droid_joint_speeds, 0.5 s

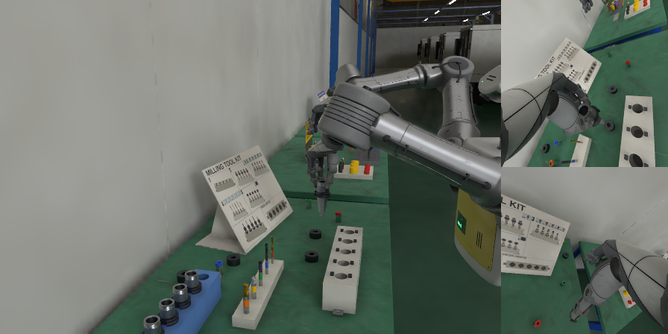R joints 45 132 -44 123 88 -65 71, 432 -625 330, -1 0 -100, 66 -75 -1, 104, tips 9 -10 133, 25 112 135, 7 113 135, -11 113 131. L joints 115 26 -83 115 77 -52 65, 456 -236 251, 0 1 -100, -50 87 1, 23, tips 15 -31 134, 26 -71 135, 6 -71 135, -11 -47 60. Torso joints 687. Base. Camera 553 1002 627, 9 -96 -25, -100 -9 -2

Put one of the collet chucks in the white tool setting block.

[0.00, -0.01, 0.01, 0.00, 0.00, -0.01, 0.00, 0.00, 0.000, 0.000, 0.000, 0.000, 0.000, 0.000, 0.000, 0.000, 0.000, 0.000, 0.000, 0.000, -0.05, -0.33, 0.01, -0.04, -0.06, 0.22, -0.32, 0.92, 0.000, 0.000, 0.000, 0.000, 0.000, 0.000, 0.000, 0.000, 0.000, 0.000, 0.000, 0.000, -0.002, 0.000, 0.000, 0.000]
